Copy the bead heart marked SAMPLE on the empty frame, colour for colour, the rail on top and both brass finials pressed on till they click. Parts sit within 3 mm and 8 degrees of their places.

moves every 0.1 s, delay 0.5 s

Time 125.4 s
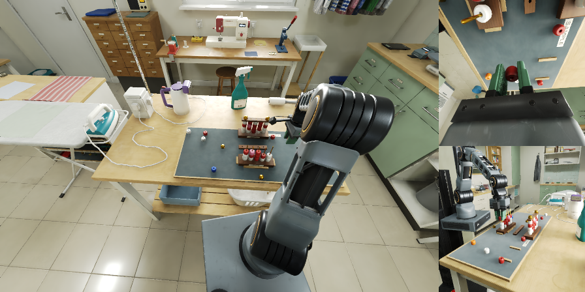C550 R576636371500600500499500600022e549544301

R495506499
R498503500
R499501500
R500501500
hold
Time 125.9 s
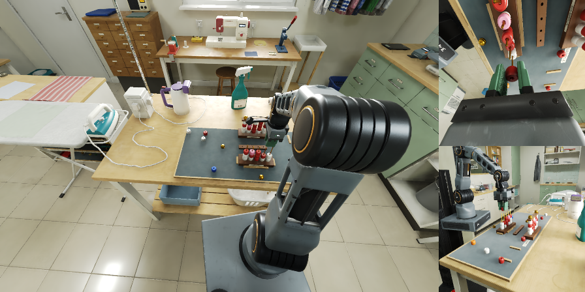C550 R553631363501600500506500600022e540539289

hold
hold
R500503500
R501507500
R501510500
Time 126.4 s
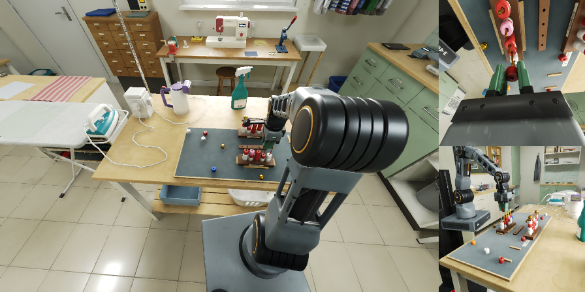C550 R551633362500600499506501600022e540539290

R500512500
R500520500
R500528500
R500526500
R500520500
R500511500
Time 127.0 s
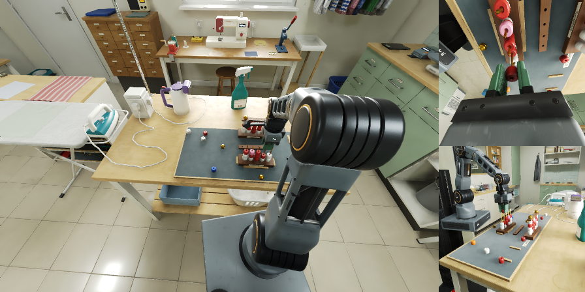C550 R551636362500600499506501600022e540540291

hold
hold
hold
R500500500500500500522
hold
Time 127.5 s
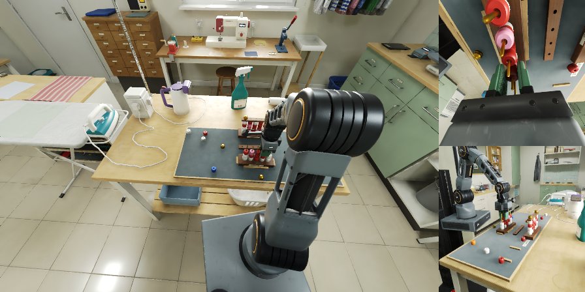C550 R551648362500600499506501600022e541542299

hold
hold
hold
hold
R499488501
R497468502
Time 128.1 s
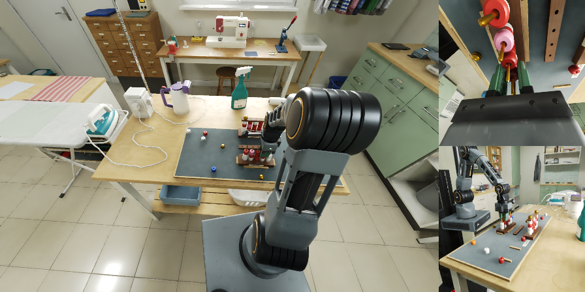C550 R551649362500600499506501600025e541543299

R488457508500496500500
R473457517500490501500
R459469527500485501500
R450485533500483500500
R447500536499482500500
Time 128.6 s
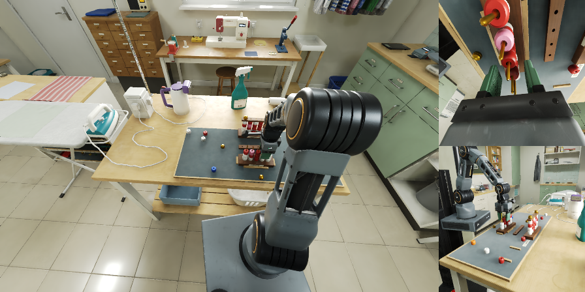C550 R551645362500600499506501600044e540541295

R446510537499482500500
R446516537500482500500
R447521536501482501500
R448525534501482501500
R450528534500482501500
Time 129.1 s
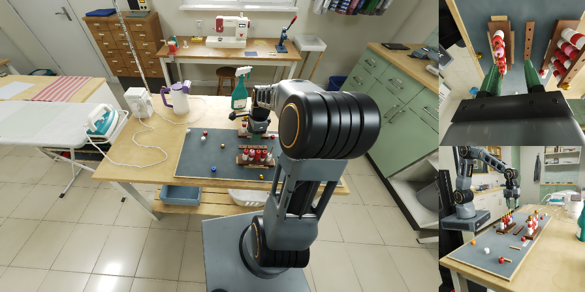C550 R534629373500600500486500599044e536541297

R452532533500482501500
R454536531501482500500
R460535526501485500500
R471531519501492501500
R482524512501497501500
